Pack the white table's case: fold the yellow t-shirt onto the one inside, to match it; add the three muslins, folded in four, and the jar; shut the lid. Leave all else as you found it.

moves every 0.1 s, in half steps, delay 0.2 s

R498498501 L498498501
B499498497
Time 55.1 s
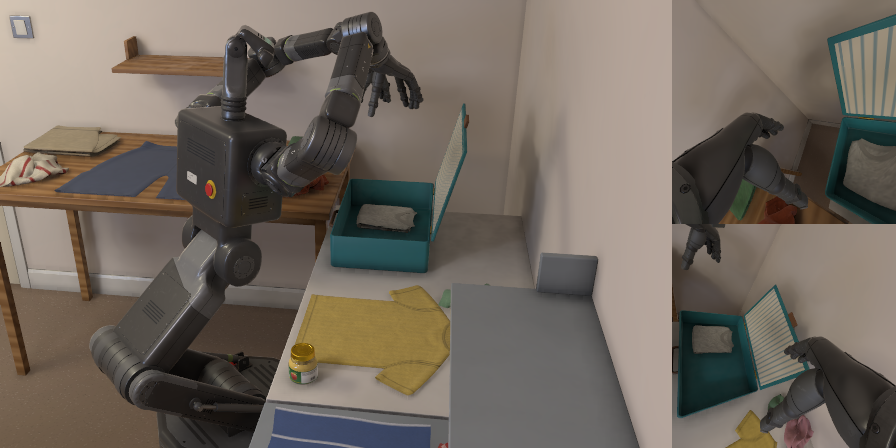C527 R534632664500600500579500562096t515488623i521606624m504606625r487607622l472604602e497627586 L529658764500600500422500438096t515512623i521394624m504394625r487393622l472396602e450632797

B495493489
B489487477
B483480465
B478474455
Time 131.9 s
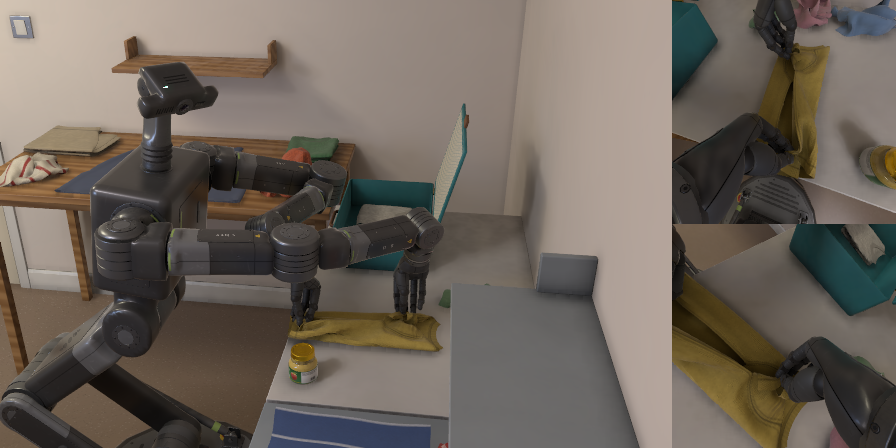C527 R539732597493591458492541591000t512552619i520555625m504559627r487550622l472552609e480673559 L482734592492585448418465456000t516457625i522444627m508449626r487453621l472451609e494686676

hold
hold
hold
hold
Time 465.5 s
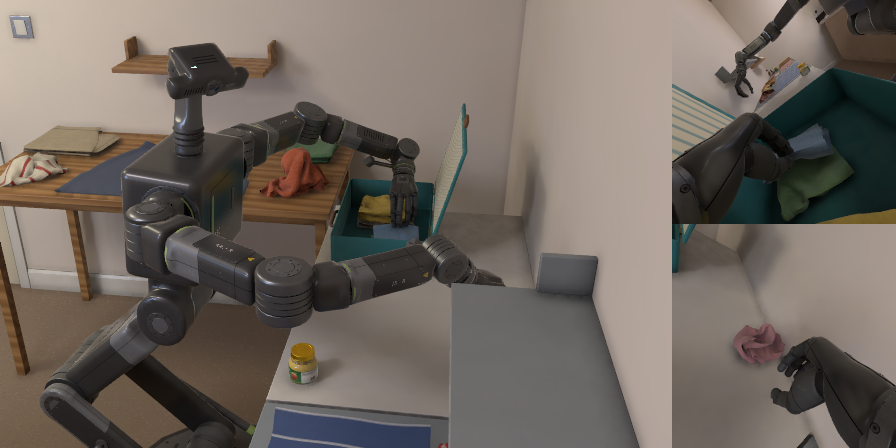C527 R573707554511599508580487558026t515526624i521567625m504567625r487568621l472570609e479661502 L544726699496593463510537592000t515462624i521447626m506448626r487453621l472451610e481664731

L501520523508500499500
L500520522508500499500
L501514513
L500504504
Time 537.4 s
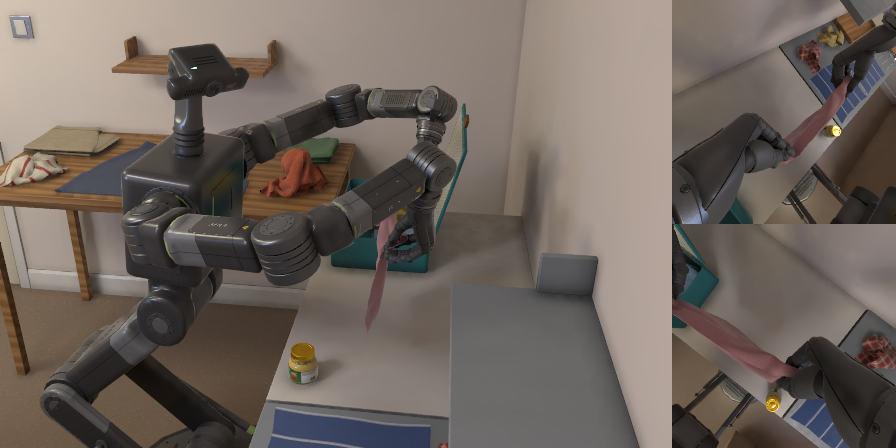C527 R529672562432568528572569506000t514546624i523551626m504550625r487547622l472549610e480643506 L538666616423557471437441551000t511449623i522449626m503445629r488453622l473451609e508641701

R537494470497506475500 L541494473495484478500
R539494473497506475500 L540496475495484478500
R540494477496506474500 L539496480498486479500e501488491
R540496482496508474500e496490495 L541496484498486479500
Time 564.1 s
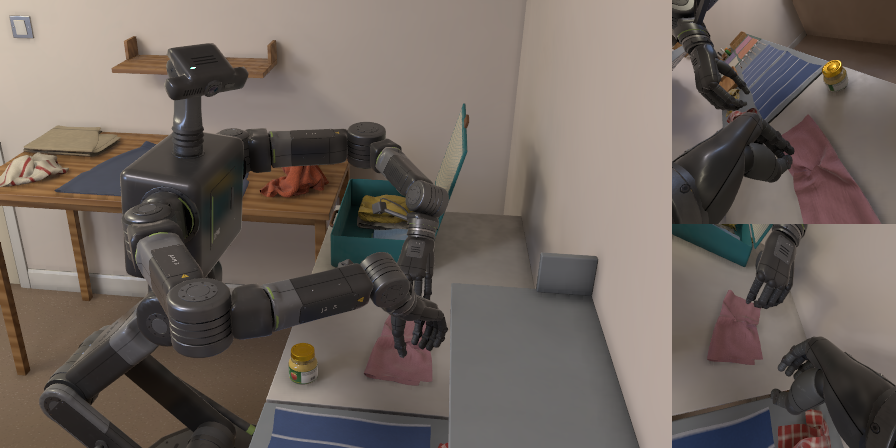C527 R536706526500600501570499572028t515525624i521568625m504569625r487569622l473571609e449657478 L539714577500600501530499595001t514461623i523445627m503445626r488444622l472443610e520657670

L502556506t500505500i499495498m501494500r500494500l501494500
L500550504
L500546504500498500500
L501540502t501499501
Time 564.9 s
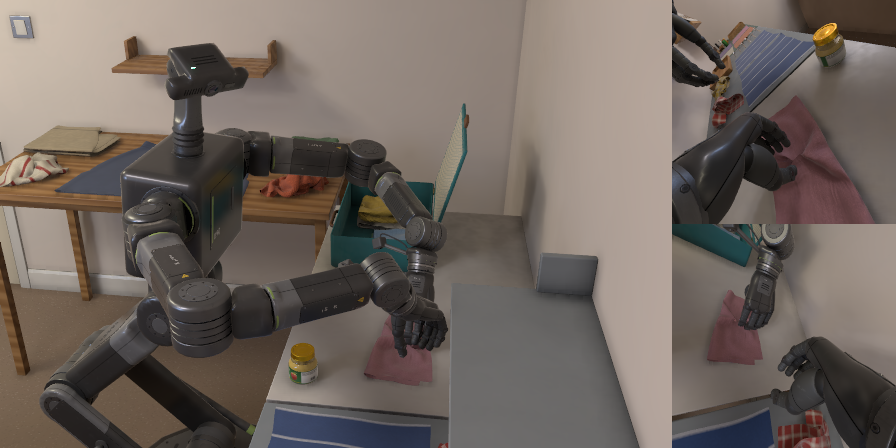C527 R536706526500600501570499572028t515525624i521568625m504569625r487569622l473571609e449657478 L540735578500600501528499596028t515475625i521431625m504432626r488431622l473429609e519669670

L498518501
L498510501
hold
hold
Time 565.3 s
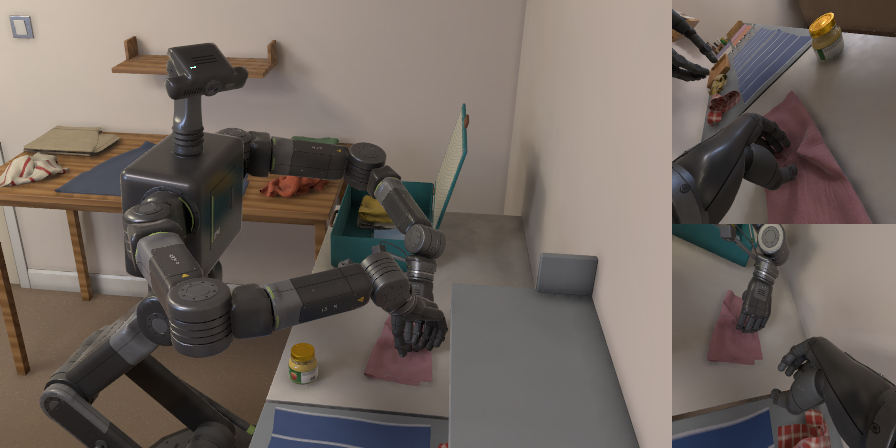C527 R536706526500600501570499572028t515525624i521568625m504569625r487569622l473571609e449656478 L540739578500600501528499596028t515475625i521431625m504432626r488431622l473429609e519671669

Lt500502500i500498500m500497500r500498500l500498500
L499500503t500508500i499491500m500490500r500492500l500492500
Lt500513500i499484500m500483500r500488500l500487500
Lt500518499i499480499m501480499r500487500l500486500
Li500483499m501483499r500491500
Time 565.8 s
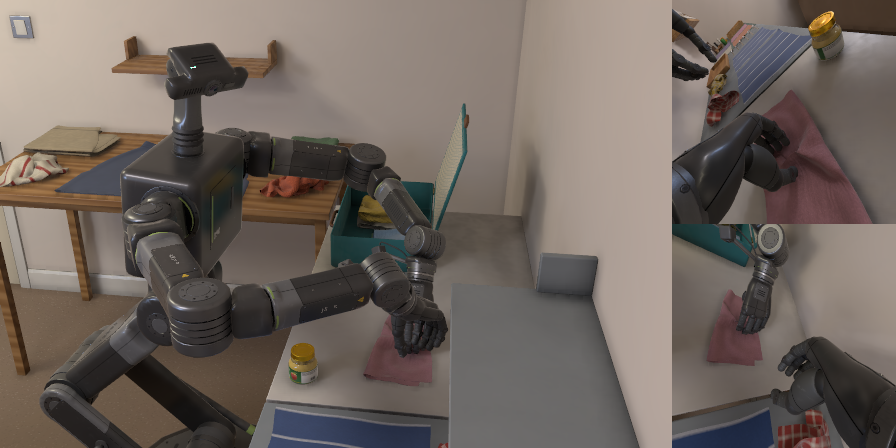C527 R536706526500600501570499572028t515525624i521568625m504569625r487569622l473571609e449657478 L540739578500600500528499596038t515479625i521426625m504426625r488426622l473424610e519671669

Lt500505500m501489499
Li501502500
Lt500492500i500507501m499501501r500502500l500503500
Lt501481499i500512501m499507501
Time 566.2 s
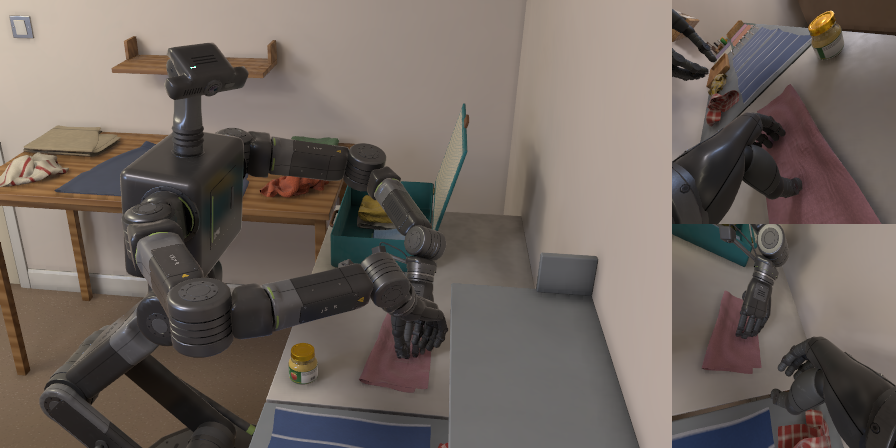C527 R536706526500600501570499572028t515525624i521568625m504569625r487569622l473571609e449657478 L540740578500600500528499596071t515493624i521407624m505407624r487415622l473412610e519672669

Lt502469495i500516500m499511500
Lt502472494i500517499m500512500r500503500l500502499
Lt501487497m500510500r500507500l500507500
Lt498526504i500490501m500499501r500499500l500498500
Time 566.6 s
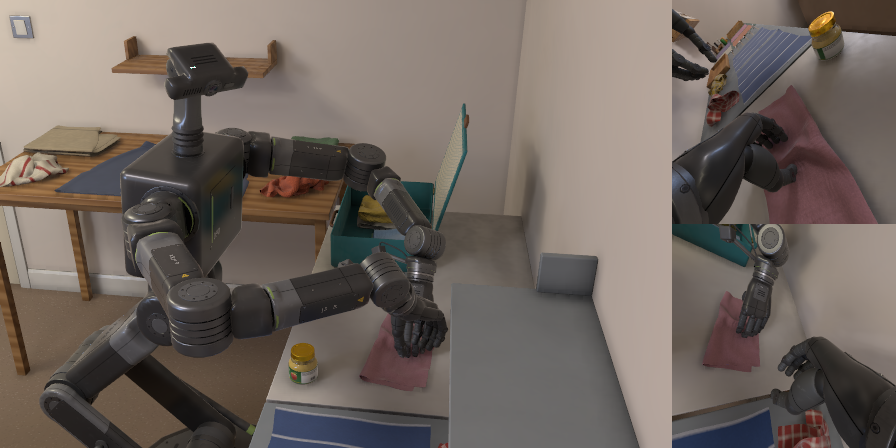C527 R536706526500600501570499572028t515525624i521568625m504569625r487569622l473571609e449657478 L540739578500600500528500596035t516469622i521423625m504416624r488417622l473415610e519672669

Lt498531505i500482501m500493501r500494500l500496500
Li500481500m500492501
Li500487499m500494500l500497500
Li500495499
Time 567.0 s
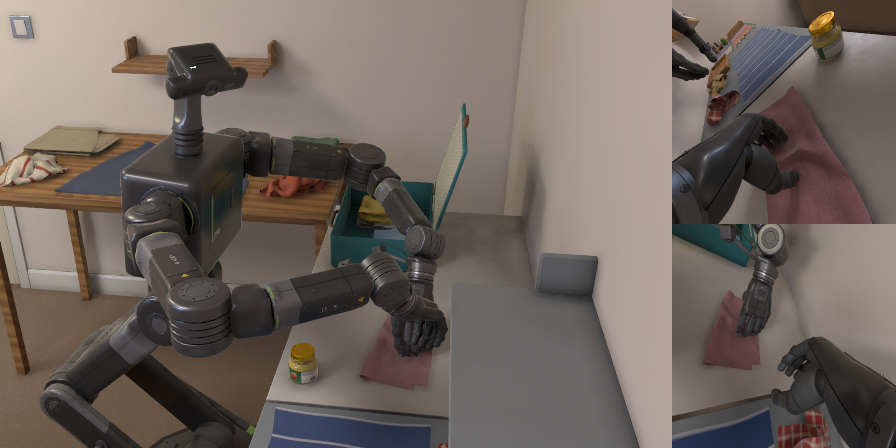C527 R536706526500600501570499572028t515525624i521568625m504569625r487569622l473571609e449657478 L540739578500600500528500596056t515487625i521416626m504416625r488416622l473415609e519672669

Li500504500
Li500507501
hold
Lm500499501
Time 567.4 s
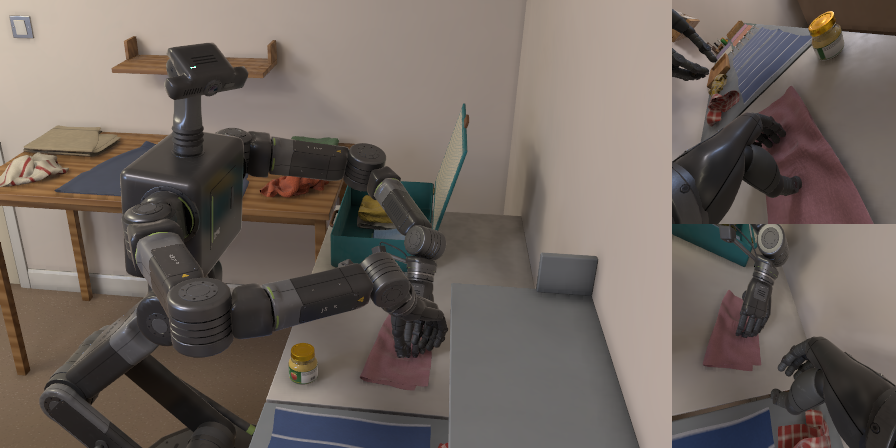C527 R536706526500600501570499572028t515525624i521568625m504569625r487569622l473571609e449657478 L540739578500600500528500596064t515491625i521411625m504413625r488414622l473412609e519672669

Lm500500501
Li500502500
L497496503
L494490502m500501500
L494482502
L494478500
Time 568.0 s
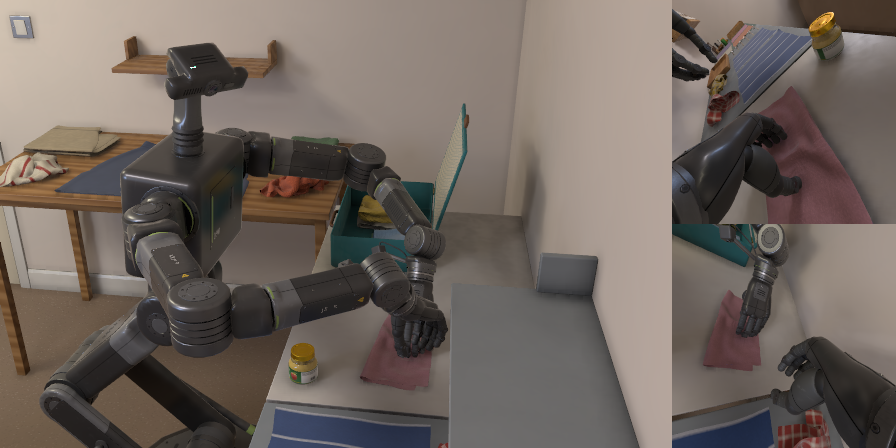C527 R536706526500600501570499572028t515525624i521568625m504569625r487569622l473571609e449657478 L540739578500600500528500596063t515492625i521415626m504413626r488414622l473412610e519672669

L496482501
L496490501
Lm500501500
hold
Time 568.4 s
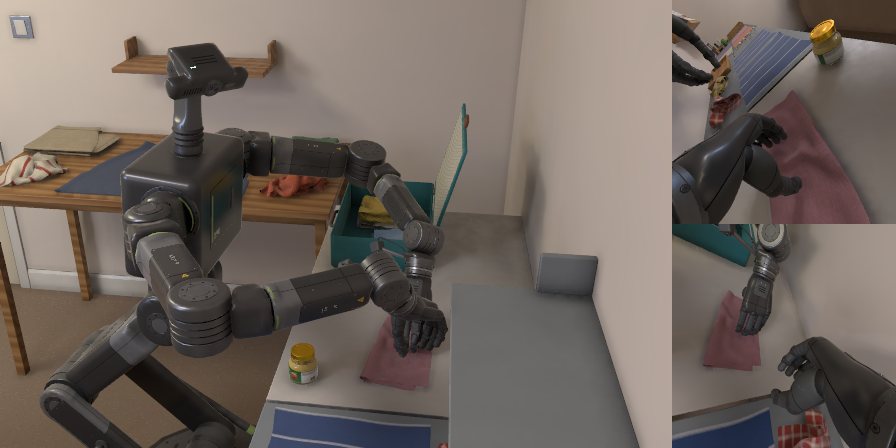C527 R536706526500600501570499572028t515525624i521568625m504569625r487569622l473571609e449657478 L539736578500600501528499596062t515492625i521415626m504414626r488414622l473412610e519670670

hold
L493500499t500497500i500502500m500503500r500503500l500502500
L490500496t500496500i500504500m500505500r500505500l500504500
L487502494500502500500t500496500i500504500m500505500
L487502494t500496500i500504500m500504500r500504500l500503500
L490504496t500496500i500502500m500501500l500503500
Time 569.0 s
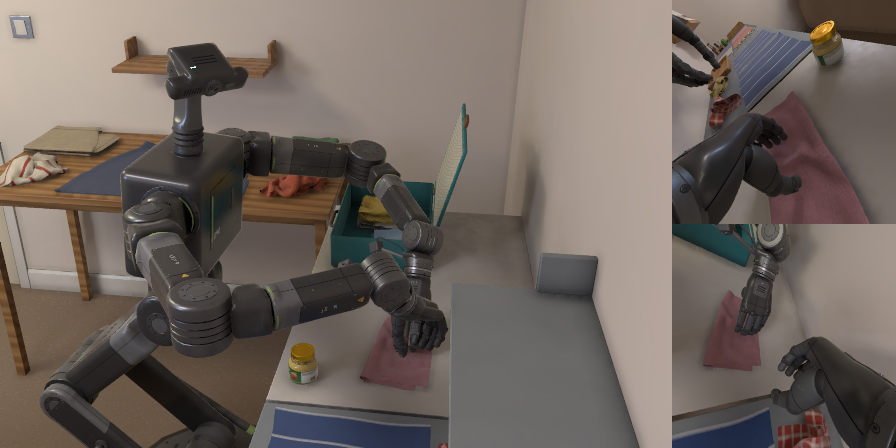C527 R536706526500600501570499572028t515525624i521568625m504569625r487569622l473571609e449657478 L538736577500600501528499596057t515489625i521417626m504417626r488417622l473415610e519670669

L493506499498502501500t501483498i500508499m500505499
L496508501t500498500i500502500m500501500
L499510503t500503500i500499500
L499510503
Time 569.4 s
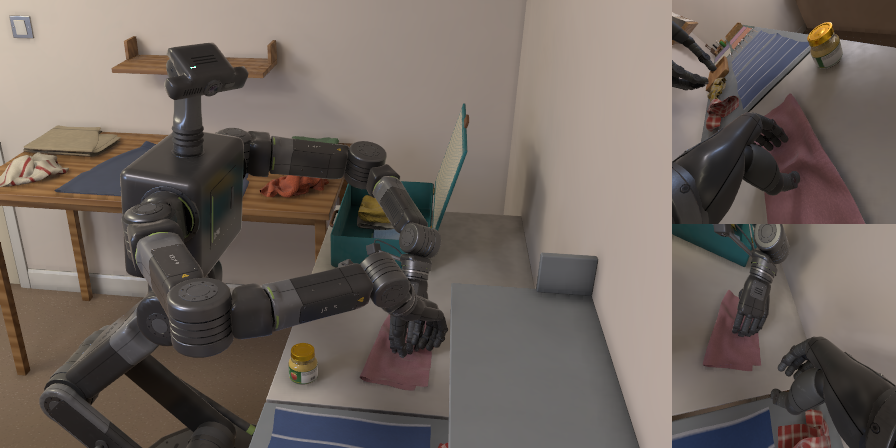C527 R536706526500600501570499572028t515525624i521568625m504569625r487569622l473571609e449657478 L536737576500600501529499596044t515482624i521422625m504422625r488420622l473419610e519670669

L498512501
L498508501
Lm500499500
hold
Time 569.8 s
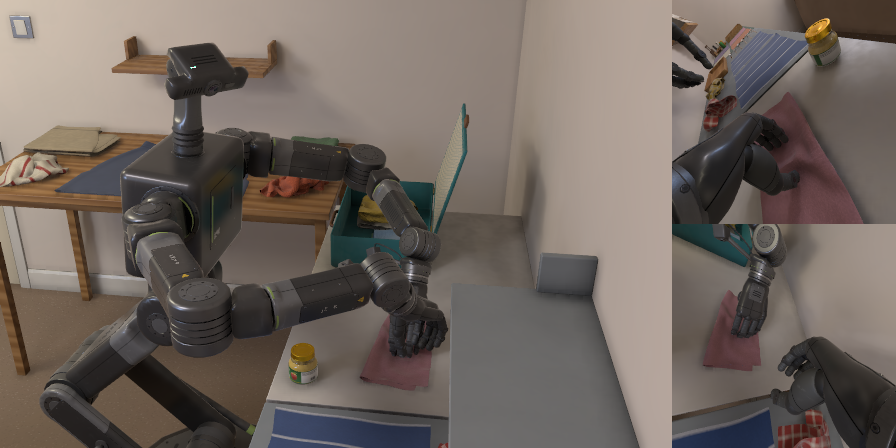C527 R536706526500600501570499572028t515525624i521568625m504569625r487569622l473571609e449657478 L536739576500600500529500596047t515484624i521422625m504422625r488420622l473419610e519672668

hold
Lt500495500i500505500m500504500r500505500l500503500
hold
Li500505500m500505500r500506499l500503500
Lt500496500i500505500m500504500r500506499l500503500
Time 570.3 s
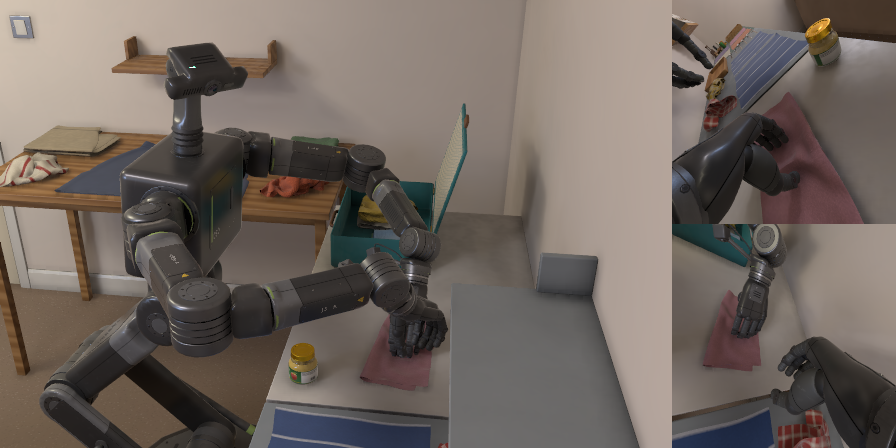C527 R536706526500600501570499572028t515525624i521568625m504569625r487569622l473571609e449657478 L536739576500600500529500596046t515484624i521423625m504423625r488422622l473420610e519672668

Lt500496500i500505500m500504500r500505500l500503500
Lt500496500i500505500m500504500r500504500l500503500
L498506505502500499500t500496500i500505500m500504500r500505500l500503500
Lt500495500i500505500m500504500r500505500l500504500
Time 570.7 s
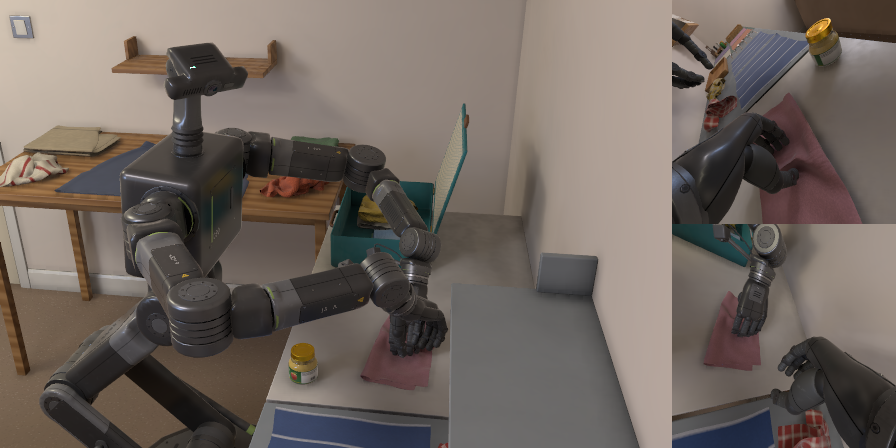C527 R536706526500600501570499572028t515525624i521568625m504569625r487569622l473571609e449657478 L536739576500600500529501596036t515480624i521428625m504429625r488429621l473424610e519672668

Lt500495500i500505500m500504500r500505500
Lt500495500i500506500m500504500r500505500l500504500
Lt500495500i500506500m500504500r500505500l500505500
Lt500495500i500506500m500504500r500505500l500505500
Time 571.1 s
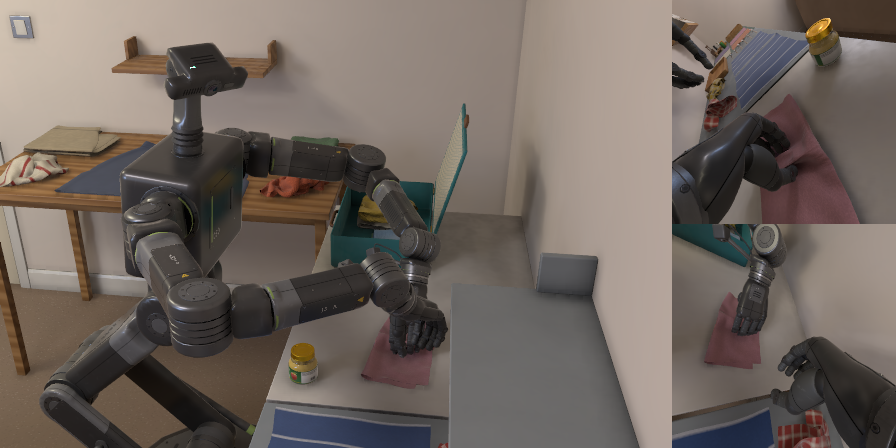C527 R536706526500600501570499572028t515525624i521568625m504569625r487569622l473571609e449657478 L536739576500600500529500596027t515475625i521432626m504434625r488435622l473428610e519672668

Lt500495500i500506500m500504500r500505500l500506500
Lt500495500i500507500m500504501r500505500l500506500
Lt500495499i500507499m500505500r500505500l500506500
Lt500495500i500507500m500505500r500505500l500506500
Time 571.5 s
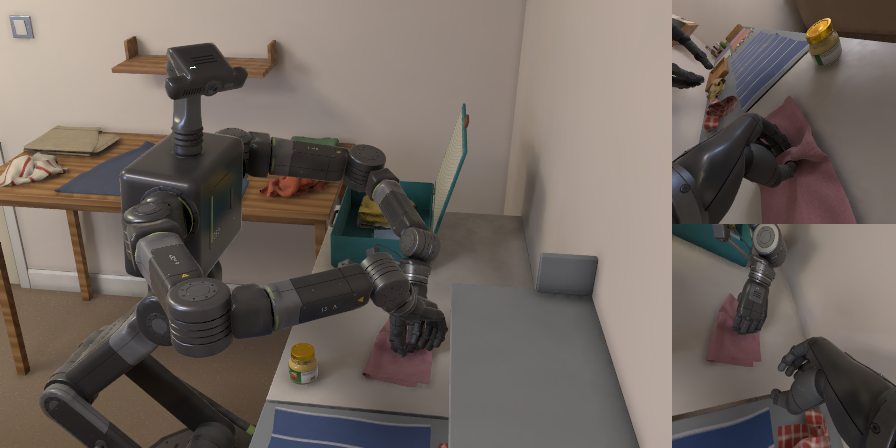C527 R536706526500600501570499572028t515525624i521568625m504569625r487569622l473571609e449657478 L536739576500600500529500596016t515470625i521438626m504439625r488442622l472435610e519672668

Lt500495500i500506500m500506500r500505500l500506500
Lt500496500i500506499m500505500r500505500l500506499
Lt500495500i500508498m500506500r500505500l500506499
Lt500494500m500506500l500506500
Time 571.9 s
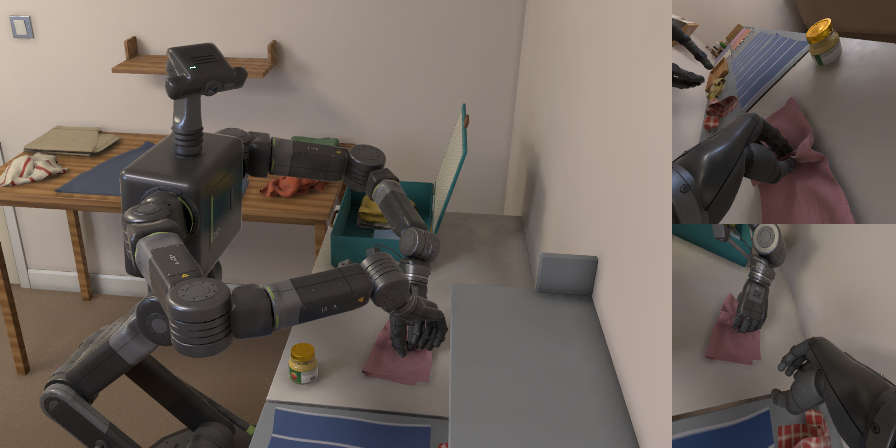C527 R536706526500600501570499572028t515525624i521568625m504569625r487569622l473571609e449657478 L536739576500600500529500596004t515464625i521446626m504445626r487448622l472443610e519672668

Lt500498499m500504499
Lt501481493i499511496m500506497l501503500
Lt504465485i498519492m501510495
Lt506455476i497524488m501512493
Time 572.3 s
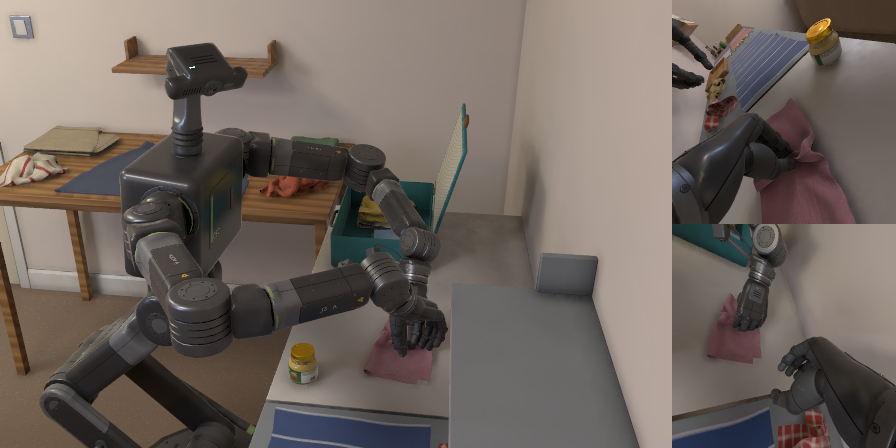C527 R536706526500600501570499572028t515525624i521568625m504569625r487569622l473571609e449657478 L536739576500600500529500596001t515465626i521449626m504449626r487452622l472450609e519672668

hold
hold
hold
hold
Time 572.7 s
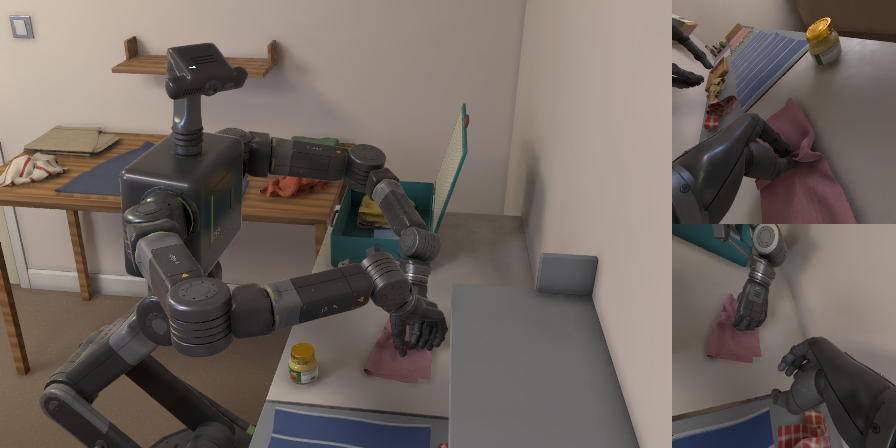C527 R536706526500600501570499572028t515525624i521568625m504569625r487569622l473571609e449657478 L536739576500600500529500596000t516464625i521449626m508450626r487453622l473451609e519672668

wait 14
L497492503
L497476503e503482503
L499460503e504472505
L499454503
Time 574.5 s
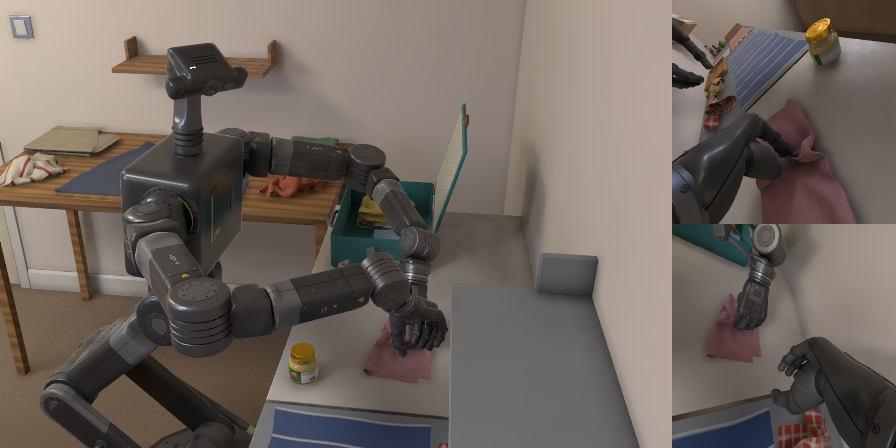C527 R536706526500600501570499572028t515525624i521568625m504569625r487569622l473571609e449657478 L536739576500600500529500596000t516463625i522449626m509449626r487453622l473451609e519672668

L497454503
L499458503
L499470503
hold
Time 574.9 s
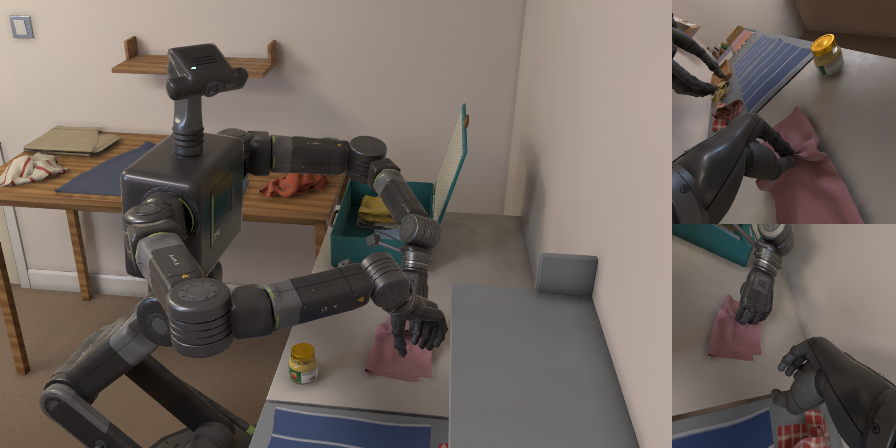C527 R536705526500600501570499572028t515525624i521568625m504569625r487569622l473571609e449657478 L536730576500600500529500596000t516463625i522449626m509449626r487453622l473451609e520667669

hold
hold
hold
hold
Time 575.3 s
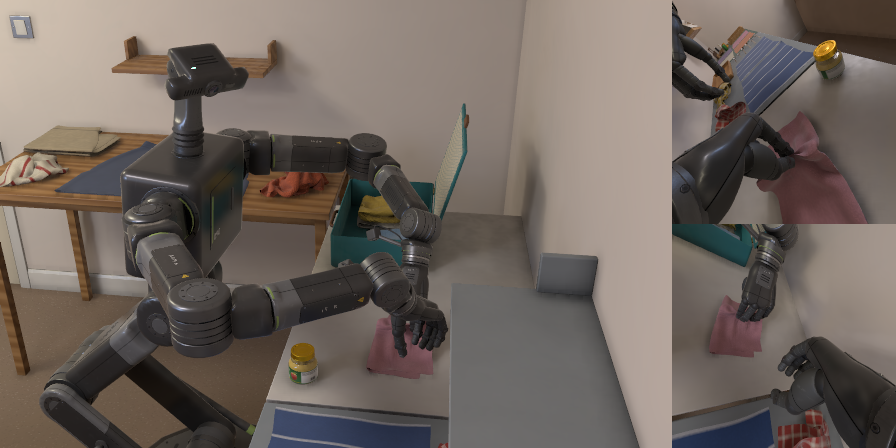C527 R536706526500600501570499572028t515525624i521568625m504569625r487569622l473571609e449657478 L536728576500600500529500596000t516463625i522449626m509449626r487453622l473451609e520665670

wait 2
L500480504
L499462503
L499448503
L496450501e501470502
L499450503
L499450503
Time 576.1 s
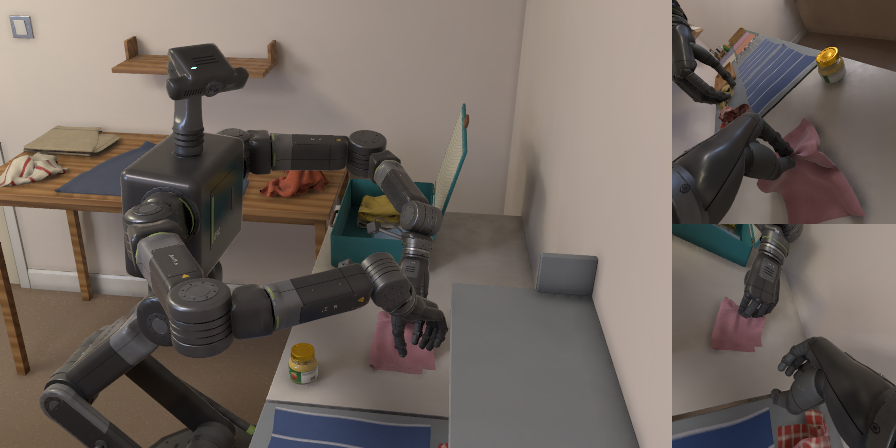C527 R536706526500600501570499572028t515525624i521568625m504569625r487569622l473571609e449657478 L536722576500600500529500596000t516463625i522449626m509449626r487453622l473451609e520662670

L499452503
L498452501
L498468501
hold
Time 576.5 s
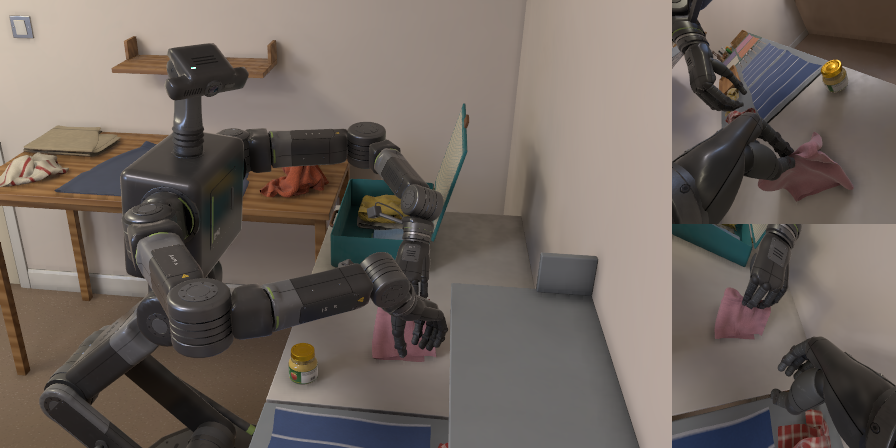C527 R536706526500600501570499572028t515525624i521568625m504569625r487569622l473571609e449657478 L536713576500600500529500596000t516463625i522449626m509449626r487453622l473451609e520657671

L497498503
hold
hold
L499498503
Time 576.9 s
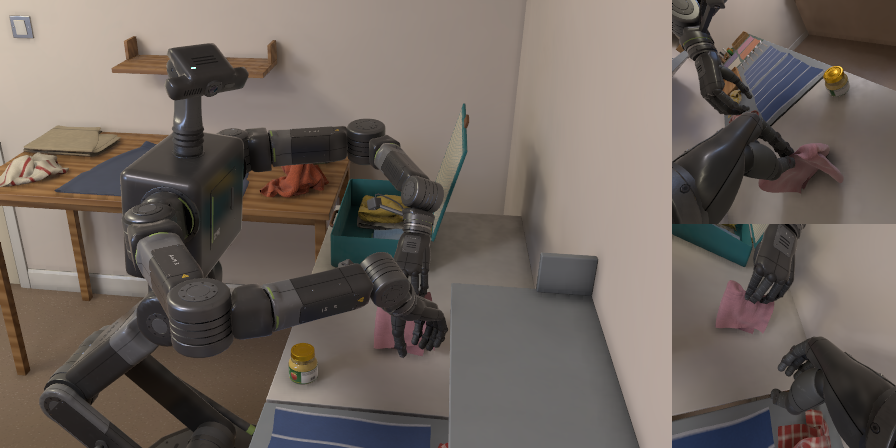C527 R536706526500600501570499572028t515525624i521568625m504569625r487569622l473571609e449657478 L536709576500600500529500596000t516463625i522449626m509449626r487453622l473451609e520656671

hold
hold
hold
hold
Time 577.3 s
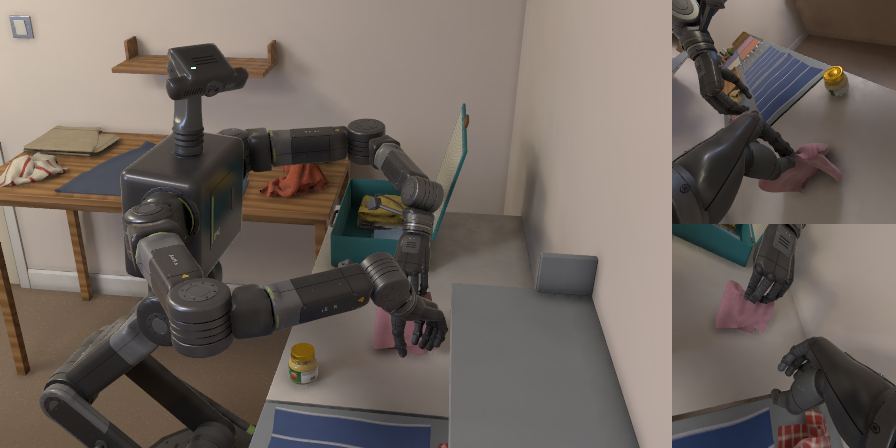C527 R536706526500600501570499572028t515525624i521568625m504569625r487569622l473571609e449657478 L536709576500600500529500596000t516463625i522449626m509449626r487453622l473451609e520656671

hold
hold
hold
hold
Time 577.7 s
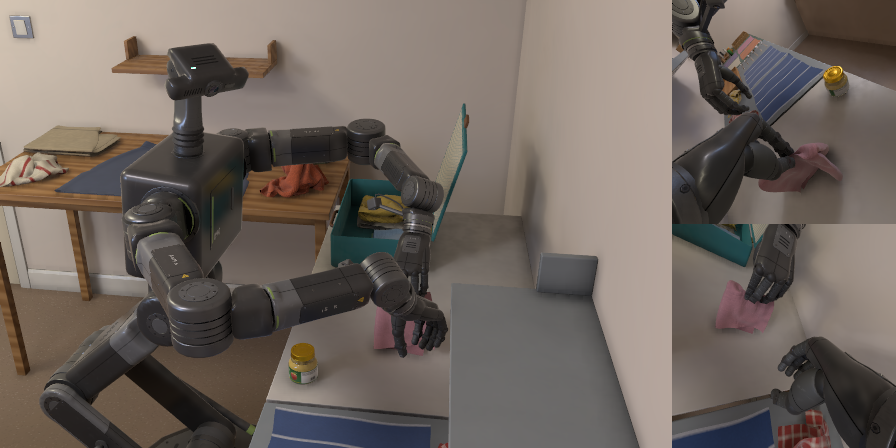C527 R536706526500600501570499572028t515525624i521568625m504569625r487569622l473571609e449657478 L536709576500600500529500596000t516463625i522449626m509449626r487453622l473451609e520656671

L499468518
L498438533e494468528
L498420548e489458543
L496428553e488464544
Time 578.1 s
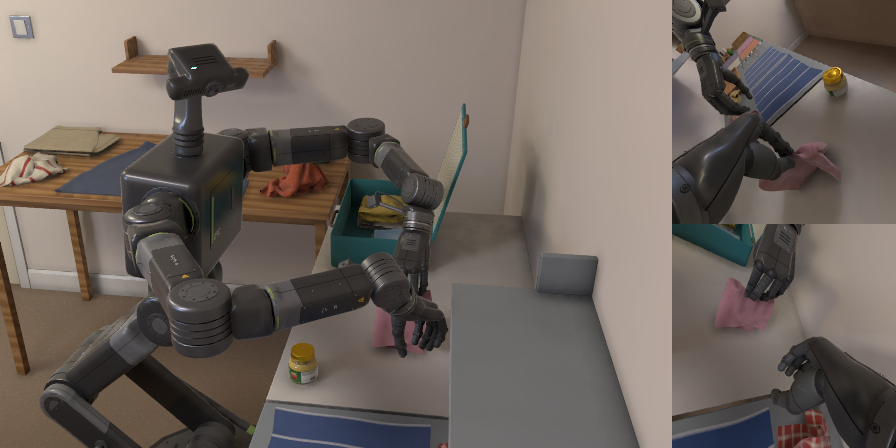C527 R536706526500600501570499572028t515525624i521568625m504569625r487569622l473571609e449657478 L536706578500600501529499596000t516463625i522449626m509449626r487453622l473451609e520655672

L498436559e485476549
L499444563e483478550
L499450572500498500500
L497452579500496500500
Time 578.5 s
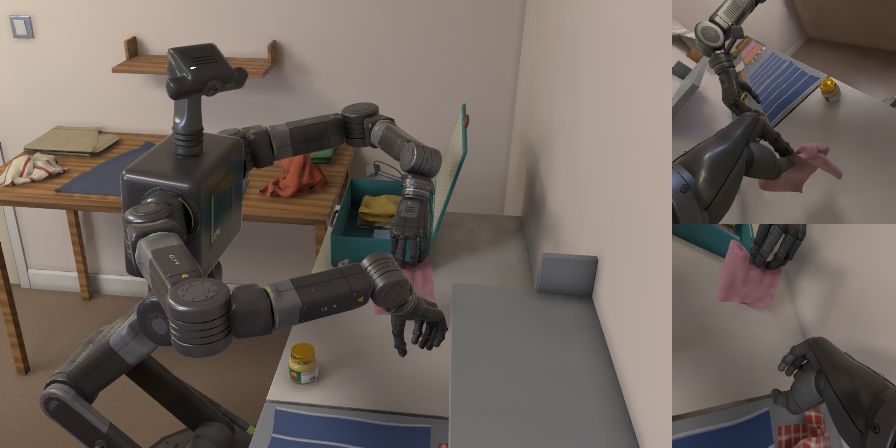C527 R536705526500600501570499572028t515525624i521568625m504569625r487569622l473571609e449657478 L536693588500600500529500596000t516463625i522449626m509449626r487453622l473451609e517648681

L497454588501496502500
L497456594501496502500e466488570
L497460598
L497468598500496500500
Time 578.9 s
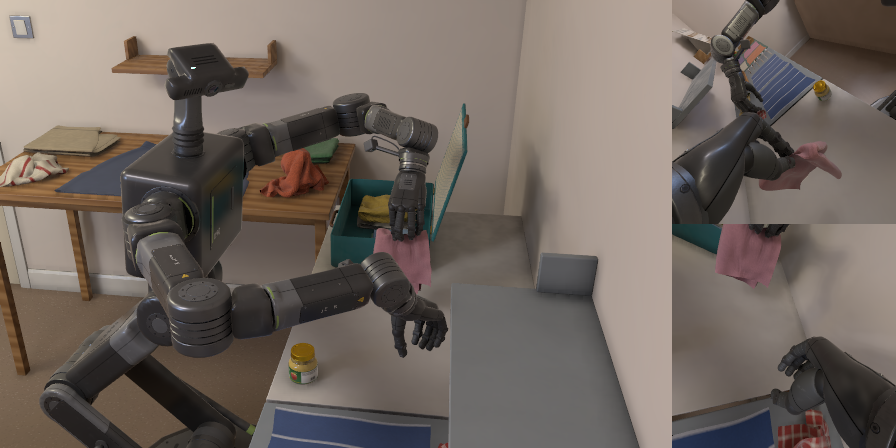C527 R536706526500600501570499572028t515525624i521568625m504569625r487569622l473571609e449657478 L536684604500600500527500596000t516463625i522449626m509449626r487453622l473451609e513645693

L499476600
L501484599500496500500
L501492599e455506559
L498496598503496501500
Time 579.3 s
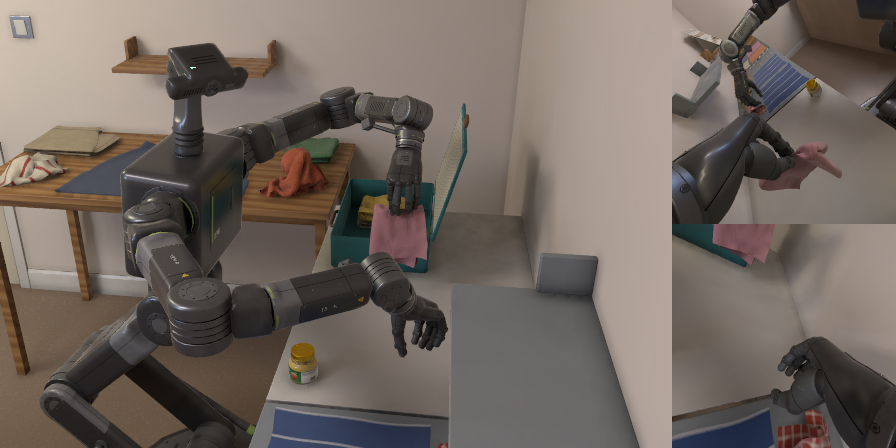C527 R536706526500600501570499572028t515525624i521568625m504569625r487569622l473571609e449657478 L536678623500600500525500597000t516463625i522449626m509449626r487453622l473451609e505645707

L499496600
L502498601500496500500
L504498600
L504498600500496500500
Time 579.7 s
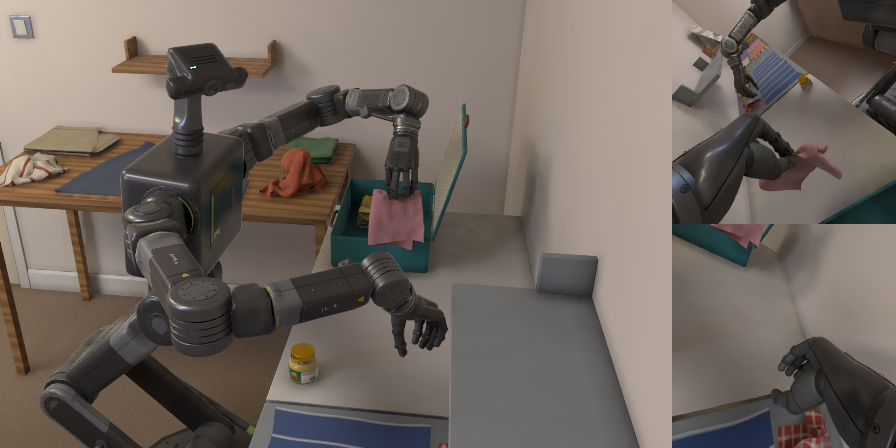C527 R536706527500600501570499572028t515525624i521568625m504569625r487569622l473571609e449657478 L536677642500600500522500597000t516463625i522449626m509449626r487453622l473451609e495647719

L503498598
L504498595e463506530
L506498590502498499500e468502522
L509498587502496499500e474504517
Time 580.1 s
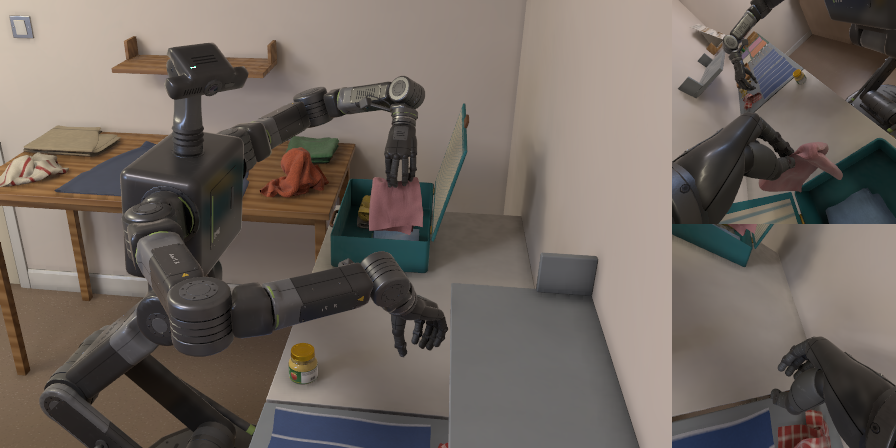C527 R536706527500600501570499572028t515525624i521568625m504569625r487569622l473571609e449657478 L537678662500600500520500598000t516463625i522449626m509449626r487453622l473451609e486650727

L512502584e481508512
L511504582e483506511
L511508582500498500500e487504510
L511512580500496500500e486504508
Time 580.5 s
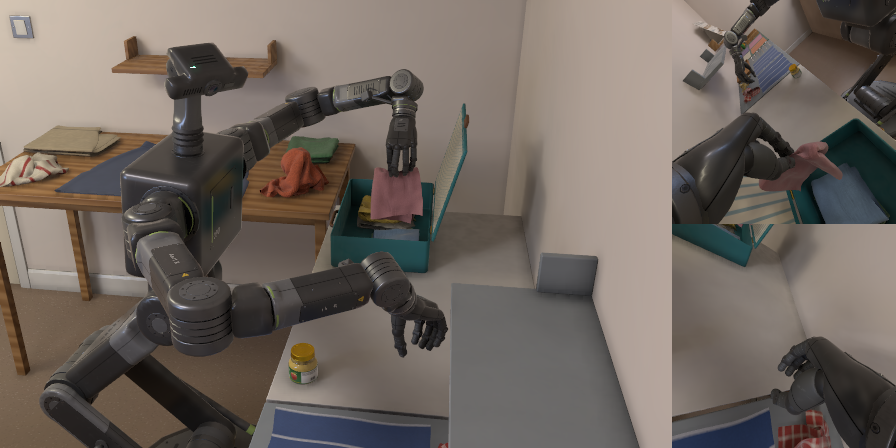C527 R536706527500600501570499572028t515525624i521568625m504569625r487569622l473571609e449657478 L539678679500600500519500598000t516463625i522449626m509449626r487453622l473451609e481652731

L508518574
L508520568502498499500
L506522558502498499500
L507520549
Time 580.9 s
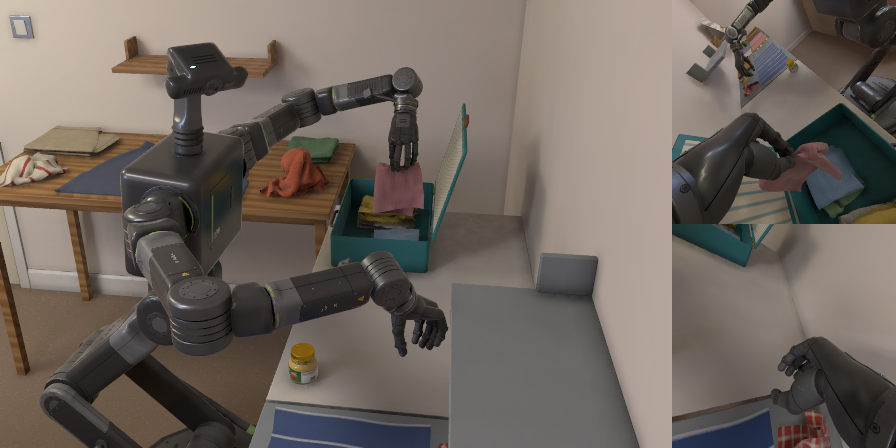C527 R536705527500600501570499572028t515525624i521568625m504569625r487569622l473571609e449657478 L542681695500600499517501599000t516463625i522449626m509449626r487453622l473451609e478653733

L504522537504498500500
L503526529506498500500
L500532522508500499500
L499536520507500497500
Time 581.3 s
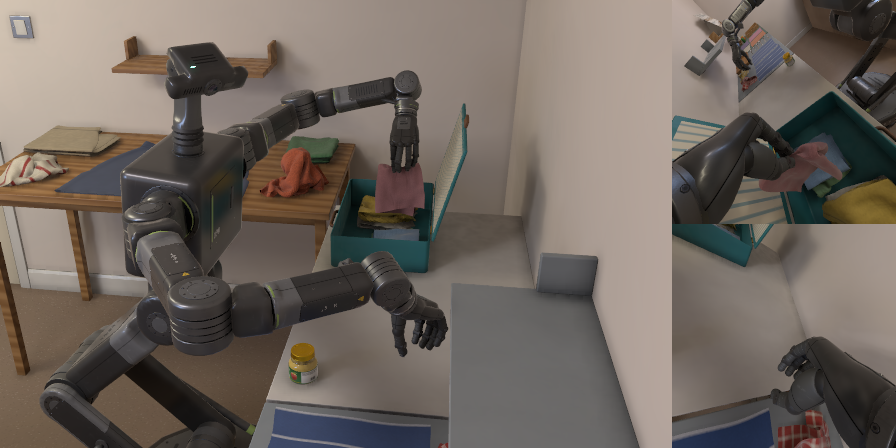C527 R536706527500600501570499572028t515525624i521568625m504569625r487569622l473571609e449657478 L543686704500600501516499599000t516463625i522449626m509449626r487453622l473451609e477654733

L499538513508500499500
L499538509
L499524503504500499500
L498510501
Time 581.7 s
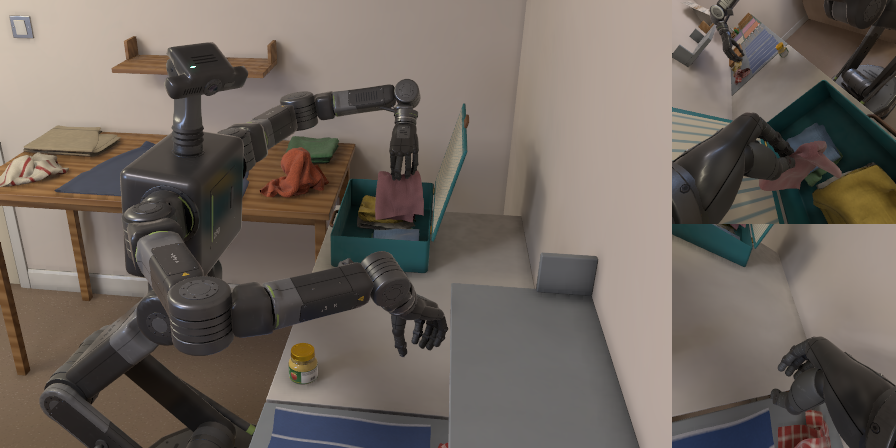C527 R536706527500600501570499572028t515525624i521568625m504569625r487569622l473571609e449657478 L544694708501600506516494599000t516463625i522449626m509449626r487453622l473451609e476655734

hold
hold
hold
hold
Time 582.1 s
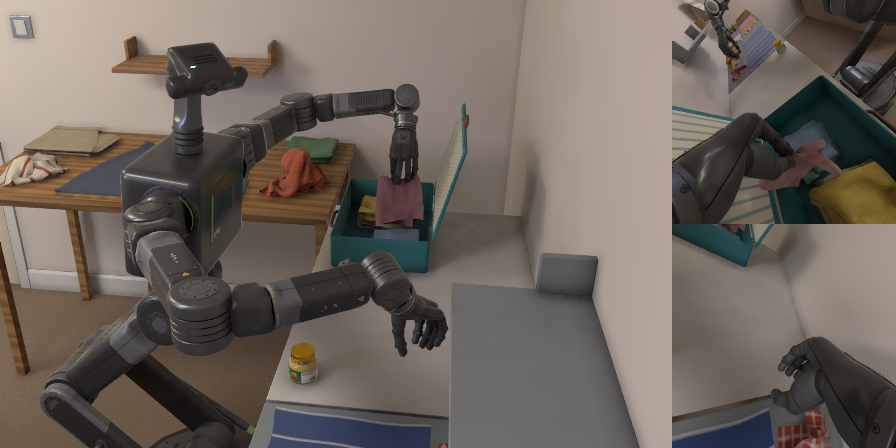C527 R536706527500600501570499572028t515525624i521568625m504569625r487569622l473571609e449657478 L544696708501600507516493599000t516463625i522449626m509449626r487453622l473451609e476656734

L499494496
L498494494
hold
hold
